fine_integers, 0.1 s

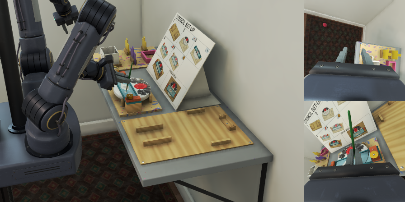R 383 56 119, 85 25 -46, -2 -87 -50, 5. L 248 600 164, 23 49 -84, 96 0 27, 45. Base. Camera 42 -1453 838, 25 85 -47, 96 -29 -1
38326,5602,11915,-23361,3734,-12937,463,24803,59972,16406,-19440,-20973,-8046,4467,0,0,0

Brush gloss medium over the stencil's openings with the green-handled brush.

38307,5344,11951,-23456,3706,-12941,42,24807,59990,16401,-19434,-20962,-8050,4467,22,6,2
